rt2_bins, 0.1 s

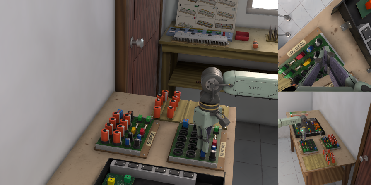R 830 19 65, 1 0 -100, 98 22 1, 0. Base. Camera 1545 939 809, -40 -81 -43, -90 44 3

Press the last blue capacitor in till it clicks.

0 128 128 125 128 128 128 255 128 128 128
